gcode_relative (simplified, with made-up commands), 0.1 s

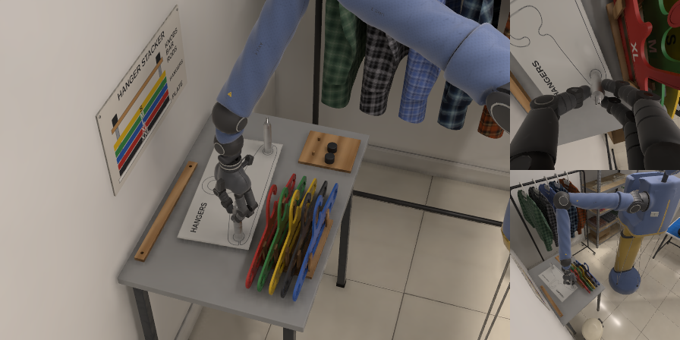R 341 -862 900, -1 1 -100, -12 99 1, 11, tips 0 -18 176, 15 20 177, -15 11 177. Base. Camera 1211 302 2504, -45 -55 -71, -75 66 -3

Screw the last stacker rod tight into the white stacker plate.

G91 G1 X-0.7 Y0.1 Z-0.4 A0.1 B-0.1 C-10.7 S0.0
